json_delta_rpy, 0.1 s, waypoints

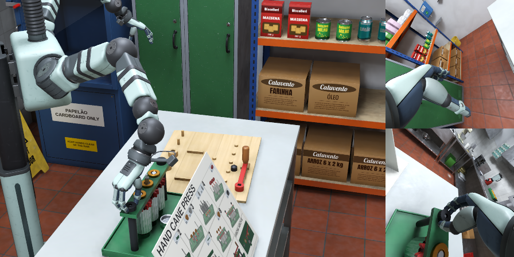R 163 -731 165, 0 -1 -100, -92 -39 0, 24, tips 12 21 104, 20 57 105, 5 56 105, -8 35 47. L 490 275 246, 0 0 -100, -100 0 0, 81, tips 13 10 103, 18 -89 104, 3 -89 105, -11 -90 102. Base. Camera -88 -1901 1013, 31 83 -47, 93 -36 -3

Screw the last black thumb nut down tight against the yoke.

{"right": {"position": {"x": -1.0, "y": -1.0, "z": 0.2}, "rotation": {"roll": 0.0, "pitch": 0.1, "yaw": -27.5}, "grip": 0.10, "thumb": {"thumb_x": 1.0, "thumb_y": 4.0, "thumb_z": 0.0}, "index": {"index_x": 0.0, "index_y": -2.0, "index_z": 0.0}, "middle": {"middle_x": 0.0, "middle_y": -1.0, "middle_z": 0.0}, "ring": {"ring_x": 0.0, "ring_y": -0.1, "ring_z": -0.1}}, "left": {"position": {"x": 0.1, "y": -0.2, "z": 0.0}, "rotation": {"roll": 0.0, "pitch": -0.1, "yaw": 0.0}}, "base": {"forward": 0.0, "left": 0.1, "turn_left": 0.0}}
